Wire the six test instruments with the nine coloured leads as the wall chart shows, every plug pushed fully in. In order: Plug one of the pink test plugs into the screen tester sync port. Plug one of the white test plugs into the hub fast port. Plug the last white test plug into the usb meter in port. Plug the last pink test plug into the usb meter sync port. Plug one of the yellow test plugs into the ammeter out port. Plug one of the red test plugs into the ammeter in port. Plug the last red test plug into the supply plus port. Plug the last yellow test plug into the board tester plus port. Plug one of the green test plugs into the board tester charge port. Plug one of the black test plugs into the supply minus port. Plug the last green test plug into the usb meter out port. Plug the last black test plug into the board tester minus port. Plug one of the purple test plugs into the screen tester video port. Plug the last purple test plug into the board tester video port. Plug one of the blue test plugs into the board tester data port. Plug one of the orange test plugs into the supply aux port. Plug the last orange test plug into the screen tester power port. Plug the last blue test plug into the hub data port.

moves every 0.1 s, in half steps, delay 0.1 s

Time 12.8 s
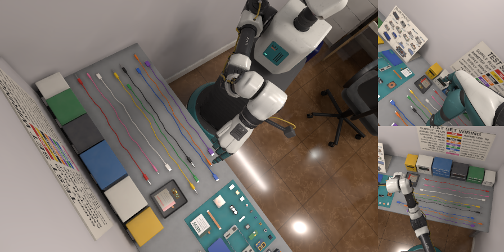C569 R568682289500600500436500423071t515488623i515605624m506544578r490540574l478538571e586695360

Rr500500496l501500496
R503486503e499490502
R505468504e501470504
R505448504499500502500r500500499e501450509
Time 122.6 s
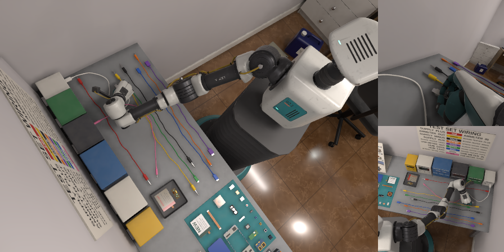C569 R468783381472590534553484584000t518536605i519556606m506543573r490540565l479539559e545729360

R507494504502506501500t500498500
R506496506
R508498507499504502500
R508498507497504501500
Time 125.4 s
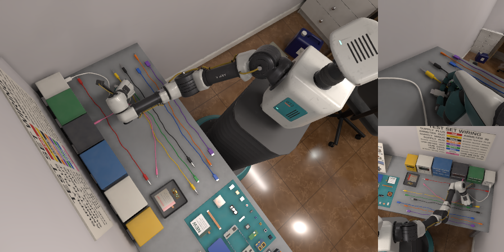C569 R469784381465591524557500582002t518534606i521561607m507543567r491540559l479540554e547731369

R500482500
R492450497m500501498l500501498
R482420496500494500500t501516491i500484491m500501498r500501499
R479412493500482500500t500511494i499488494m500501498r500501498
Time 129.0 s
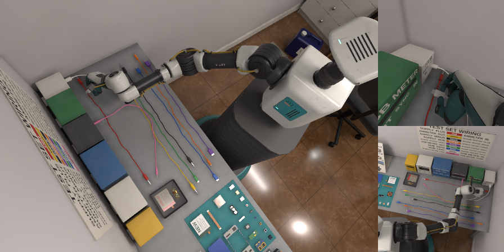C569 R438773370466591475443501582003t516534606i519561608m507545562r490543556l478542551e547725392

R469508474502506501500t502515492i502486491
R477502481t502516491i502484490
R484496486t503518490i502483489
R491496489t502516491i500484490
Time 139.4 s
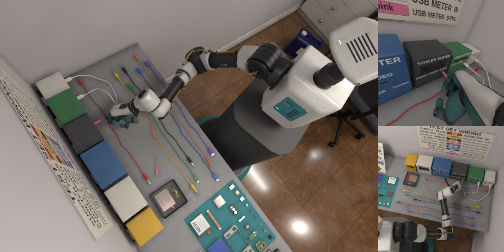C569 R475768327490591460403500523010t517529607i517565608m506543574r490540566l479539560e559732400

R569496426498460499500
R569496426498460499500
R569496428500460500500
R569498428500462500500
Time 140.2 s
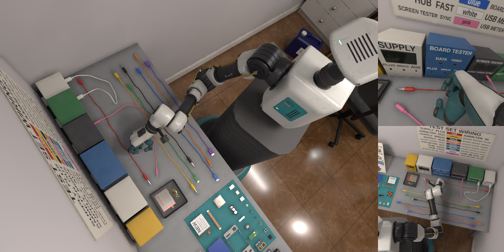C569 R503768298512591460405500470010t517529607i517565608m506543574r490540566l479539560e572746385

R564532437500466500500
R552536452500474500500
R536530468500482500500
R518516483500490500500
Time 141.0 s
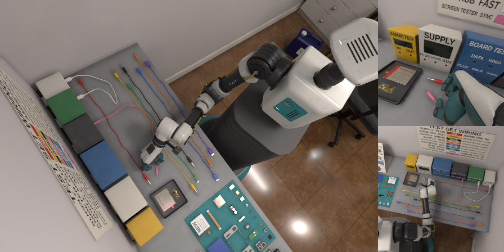C569 R516777285522591464415500448010t517529607i517565608m506543574r490540566l479539560e582752371

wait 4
R500498500
hold
hold
hold
R508502488500498500500t500499500i500501500
R515508480500494500500
R520514473500492500500
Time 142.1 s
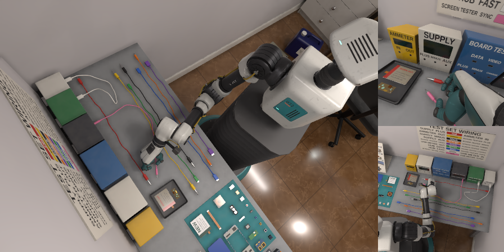C569 R516777285522591464415500447010t517529607i517565608m506543574r490540566l479539560e582752370

R517516474500492500500
R512518483
R506520494
R503522499
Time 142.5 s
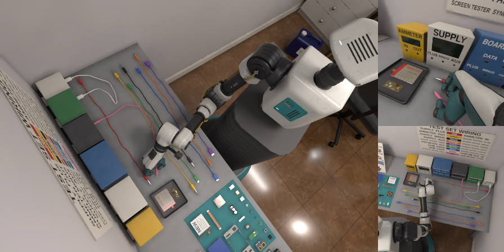C569 R519781280524591465418500443011t517528607i517566608m506543574r490540566l479539560e584753365

R502520501
R502512501
hold
hold
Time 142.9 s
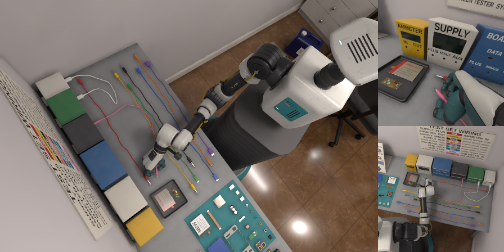C569 R519784280524591465418500443011t517528606i518566608m506543574r490540566l479539560e585753365

Rt500505500i500495500
hold
hold
Ri501495500
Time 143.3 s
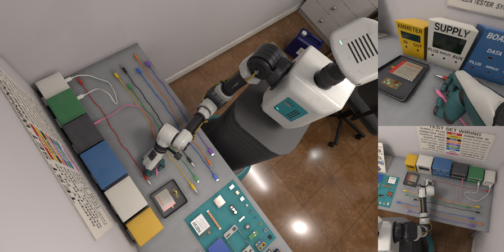C569 R519784280523591465418499443006t518532606i518562607m506543574r490540566l479539560e585753365

R504502499501500498500
Rt499502501i500496501
Rt499502501i500496501
R502504501t500500499i500499499r500500499
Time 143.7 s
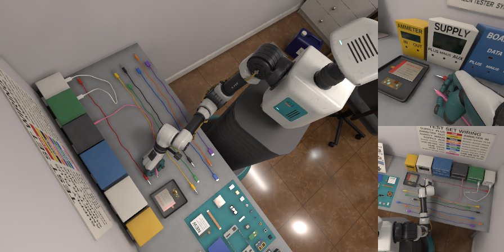C569 R519784280524590465418500443002t518534606i518558608m506543574r490540566l479539560e585753365

Rt501504497i501495496m500500498r500500497l500500498
Rt501508496i502492495m500500497
Rt501509496m500500497r500500497l500500497
Rt500509497i501492497m500500497r500500497
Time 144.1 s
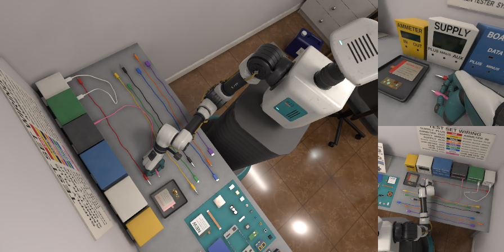C569 R519785280524590465418500443000t518535604i519556606m507543572r490540564l479539558e585753365

Rm500500497r500500497l501501498
Ri501491496m500500497r500500497l501501498
Rt501510496m500500497r500500497l500501498
hold
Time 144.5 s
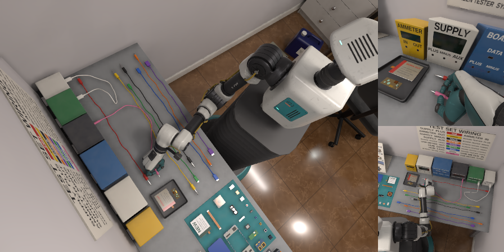C569 R519784280524590465418500443000t518536605i519555607m507543568r490540560l479540555e585753365

R501484504i502491495m500500497r500501497l500500498
R494450511
R481420525500506500500t501508496i502492495m500500497l500501498
R466414545500514500500t501504498i500495497m500501498r500501499
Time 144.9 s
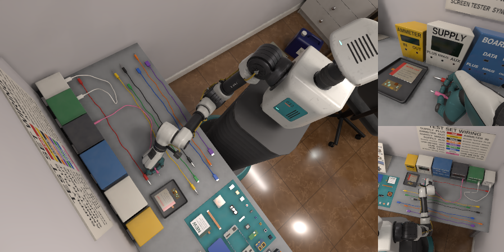C569 R518779281524591465417500444000t517536606i520556608m507543565r490541557l479540553e584752367

R455434565500524500500t501503499i500496498l500501499
R447462575500534500500m500501499r499501499
R443486580500540500500r499501499
R441494579500540500500t501504498i501495498r500501499
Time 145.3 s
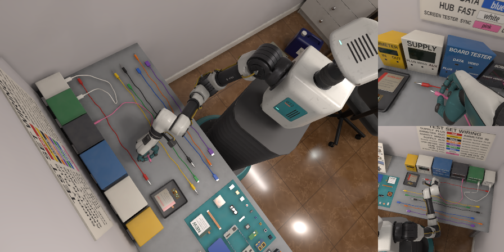C569 R508768294517590461408500460000t518536606i519556608m507545563r490542556l478542551e574748379

R441496579500540500500
R441498579500540500500
R441498579500542500500
R441498579502542501500
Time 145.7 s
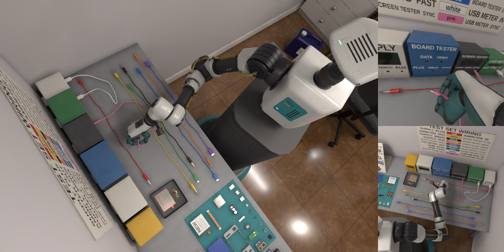C569 R495768310506590458401501487000t518536606i519555608m507545563r490542556l478542551e568741395

R441496579502542501500
R441498579502542501500
R441498579499542502500
R441498579499542502500
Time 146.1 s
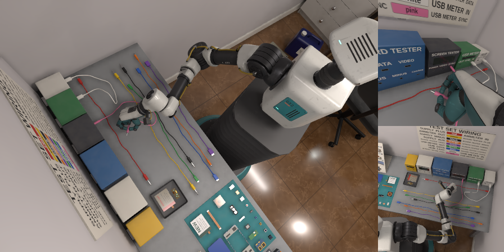C569 R483768326494591458401501515000t518536606i519555608m507545563r490542556l478542551e562731405

R441496579500540500500
R442496577502540501500
R439498579502542501500
R442498577502542501500t501505498i501495497
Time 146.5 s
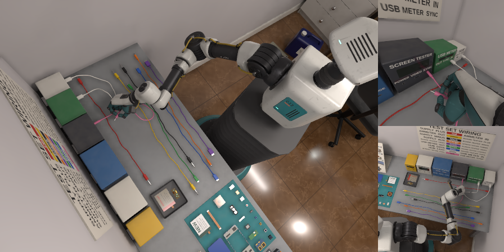C569 R470768343482591461409500542000t518536606i519555608m507545563r490542556l478542551e557722411

R442498577500542500500
R442502577500542500500
R446506572500536500500i500495497
R457510559502530501500t500506498i500494497
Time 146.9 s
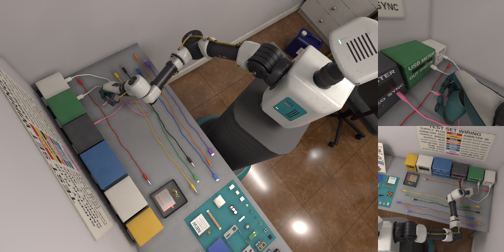C569 R458769358472590468425501566000t518536606i520555608m507545563r490542556l478542551e553719410

R472508539502520501500t500505498i500495497
R490504518502510501500i501494497
hold
hold
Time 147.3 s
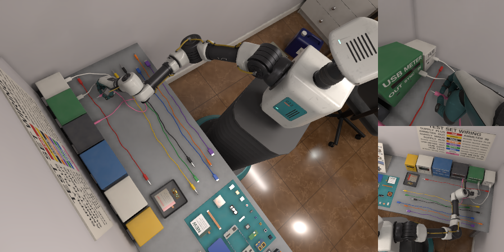C569 R452771366469591472433500575000t518536606i519555608m507545563r490542556l478542551e552721406

hold
hold
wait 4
R483502488506508506500
R465510473513514513500
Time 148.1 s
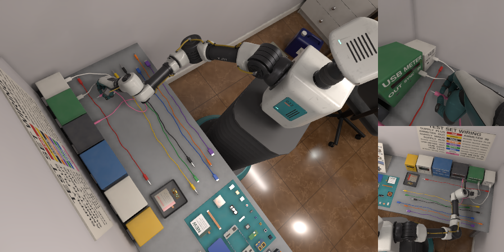C569 R452771366468591472434500575000t517536606i519555608m507545563r490542556l478542551e552721406

R456516462514516513500
R458514462515512511500t501507497i502493496
R462510468510508508500t501508496i502492495
R468508476t501509496i502491495
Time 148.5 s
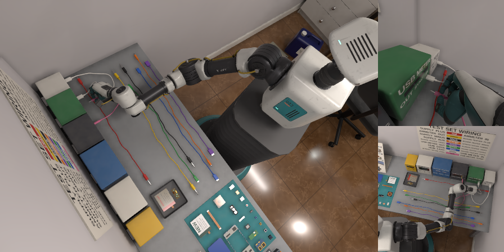C569 R443774360459590484441488580000t518536606i519555608m507545563r490542556l478542551e551732385

R475502485t501508496i501492495
R483498488t500505498i499494497r499501500
R489496490
R492496491
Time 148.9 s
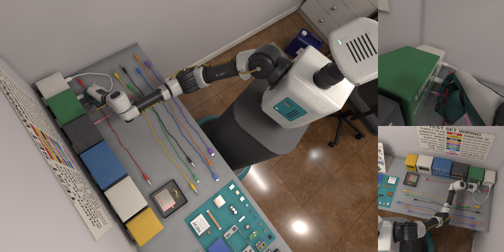C569 R438775356459590485442487581000t517536606i519555608m507545563r490543556l478542551e548732374

R494494494i501494497
R497494497
R499494497
Rt501506497
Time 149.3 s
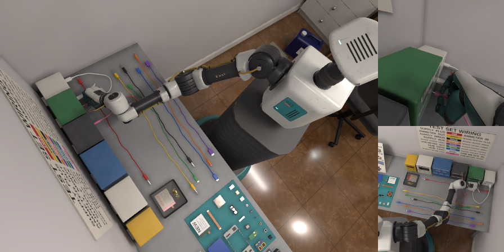C569 R436775356458590485442486581000t517536606i519555609m507545563r489543556l478542551e547731371

Rt502507497i502493496
Rt502508496i502491495
Rt502510495i502490494
R499494497t502514492i502486491
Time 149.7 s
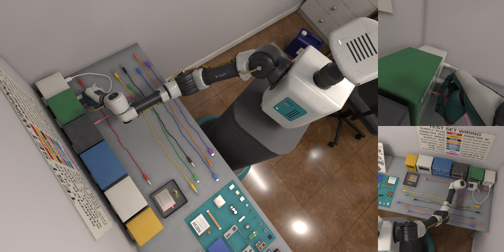C569 R436775356458590485442486581000t517536606i520555609m507545563r489543556l478542551e547731370

R498492495500498500500t503519489i503482487
R496490492
R495490490500496500500
R496490488t504519488
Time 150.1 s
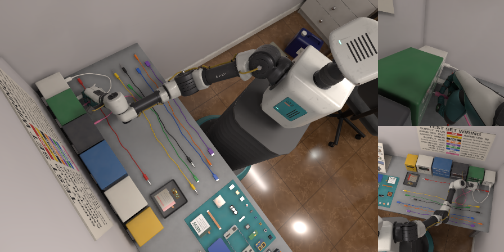C569 R436775355459590485442486580000t516537606i519555609m507545563r489543556l478542551e547731370

R498492487
R496488486
R492486491
R492486491
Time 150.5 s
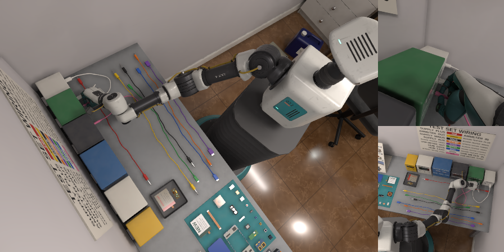C569 R435775354459590485441487580000t516537606i518555609m507545563r489543556l478542551e546731369

R496488486
R495490484
R491494489
R489494488
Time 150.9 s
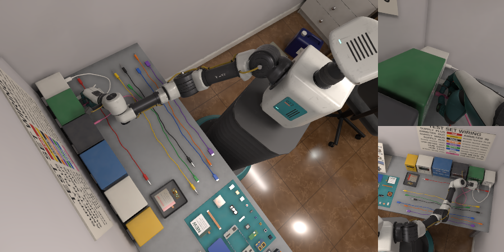C569 R435774354459590486441486580000t515537606i518556609m507545563r489543556l478542551e546730368

R490492486
R493492485
hold
hold
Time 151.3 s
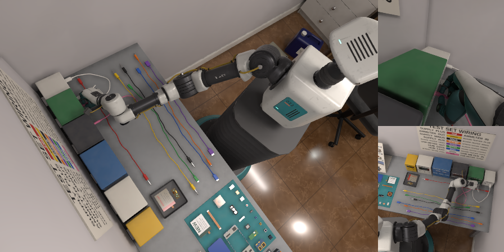C569 R434775353459590485441486580000t515537606i518555609m507545563r489543556l478542551e545730366

R499492491
R501494496t504513492i503486490m500500502r500499502l500499501
Rt503503498i501497496m500499506r500499504l501497503
R502494494t502496501i499505498m500499510r501497507l501498507
R502494494t502494502i499506499m500499509r500498507l501499506
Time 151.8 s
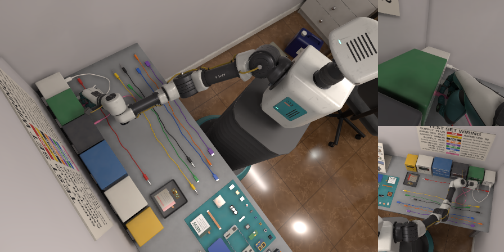C569 R434775353459590485441486580000t516537606i519556609m507544565r490542558l478540553e545730367

R503496497t501493502i499506500m500499504r500499505
Rt501497500i500503500m499500502l500500502
Rt500500499i500501500r500500502
Ri500499500m500501501
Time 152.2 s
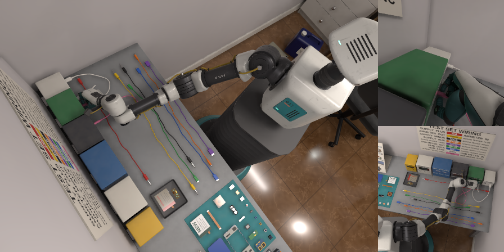C569 R434775352459590485441486579006t518531607i518563608m506543573r490540565l479539559e546730367

hold
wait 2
R504494501
hold
R504494501
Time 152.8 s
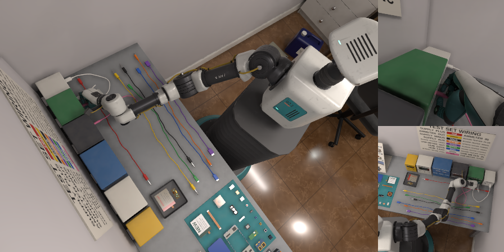C569 R434775353459590485441486579005t517532607i518562608m506544574r490540566l478539559e546730367

R504494501
hold
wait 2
R513476511496502499500
R526456522493504496500
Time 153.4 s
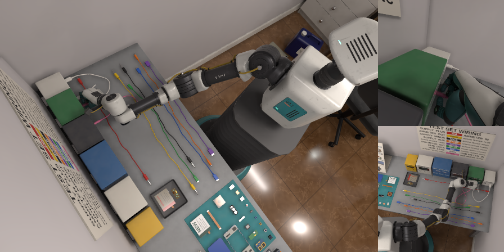C569 R434774353459590485441487580005t517532607i518562608m506544574r490540566l478539559e546730367

R540450537486510491500
R548460544483518488500t500494500i500505500
R550470551486528491500
R550480553491532495500
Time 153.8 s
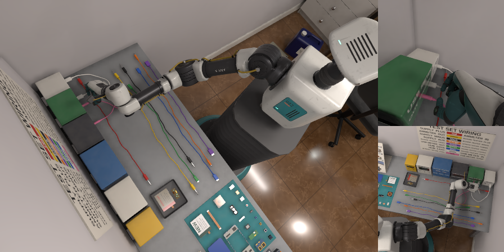C569 R442766360462590480448497585010t517529606i518565608m506544574r490540566l478539559e547729381

R545486549497532497500
R534488541499528497500
R521492526500518500500
Ri499501500
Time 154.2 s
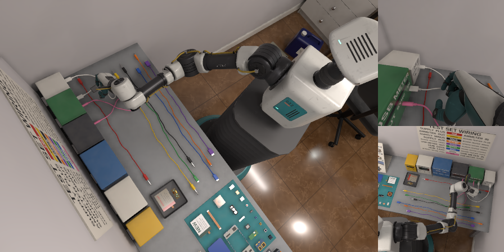C569 R449764369460590485466500594014t518526606i518567608m506544574r490540566l478539559e548727392

R504496501
hold
R503496499
hold
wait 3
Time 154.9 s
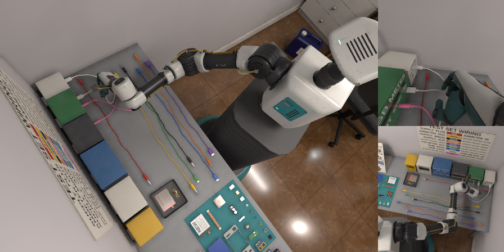C569 R450764370459590486468500595014t518526606i517568608m506544574r490540566l478539559e548726393

R503498499
hold
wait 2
R518498521500510500500
R535500539500520500500
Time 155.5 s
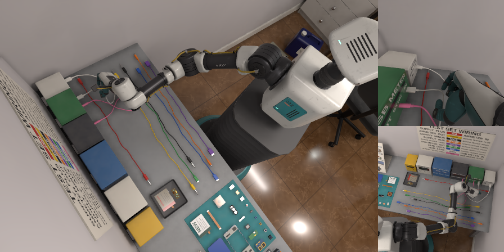C569 R450764370459590486468500595014t518526606i517568608m506544574r490540566l478539559e548727393

R541504548500530500500
R536506542501536498500
R533506534501540498500
R531508532501542498500
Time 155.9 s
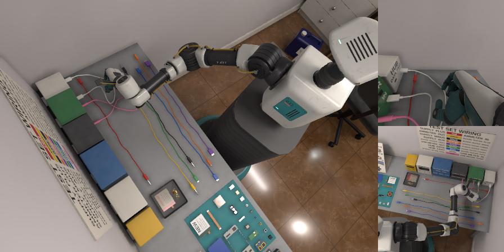C569 R456765378458590494485500599014t518526606i517568608m506544574r490540566l478539559e550725398

R531510534500542500500
R532514536500540500500
R534522537500540500500
R535530539501540498500
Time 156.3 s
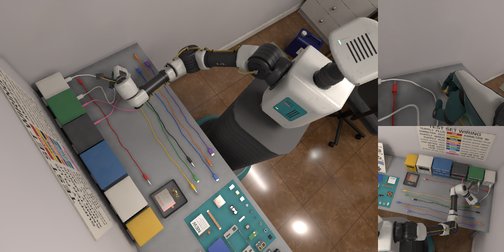C569 R462768385458591506514500599014t518526606i517568608m506544574r490540566l478539559e550726396

R532536536500538500500
R529534533500532500500
R519520519500520500500
hold
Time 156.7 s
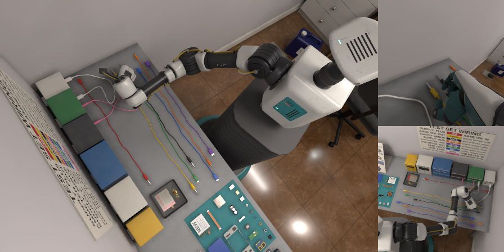C569 R468775393461591516538500592014t518526606i517568608m506544574r490540566l478539559e551728395

hold
hold
R495504509500498500500
R488512517500496500500
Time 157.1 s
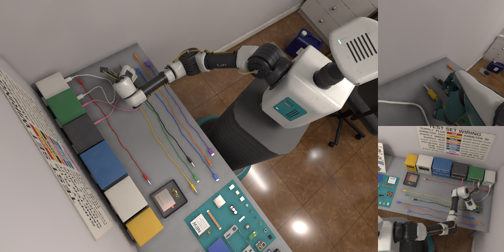C569 R469777394462591517542500591014t518526606i517568608m506544574r490540566l478539559e551728394

R484514522500494500500
R485514520500494500500
R491516514
R499520504
